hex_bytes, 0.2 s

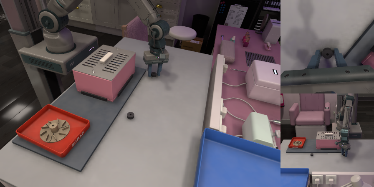R 94 524 762, 0 100 1, -97 0 -26, 37. Base. Camera 1399, 3 65 76, 100 -5 0

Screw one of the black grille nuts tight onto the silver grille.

8008008068098187E4A8E800800800
